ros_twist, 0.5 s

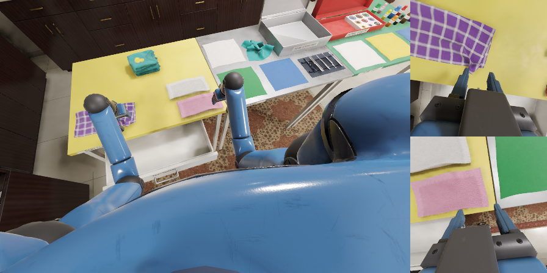R 523 -252 913, 37 0 -93, 0 -100 0, 69. L 576 243 918, 38 1 -92, 0 -100 -1, 43. Base. Camera 63 -18 1561, 40 -13 -91, -31 -95 0

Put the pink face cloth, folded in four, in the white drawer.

right_twist: {linear: {x: 0.000, y: 0.000, z: 0.000}, angular: {x: 0.00, y: 0.00, z: 0.00}}
right_gripper: {position: 0.069}
left_twist: {linear: {x: 0.001, y: 0.000, z: 0.001}, angular: {x: 0.00, y: 0.00, z: 0.00}}
left_gripper: {position: 0.043}
cmd_vel: {linear: {x: 0.101, y: 0.229}, angular: {z: 0.003}}
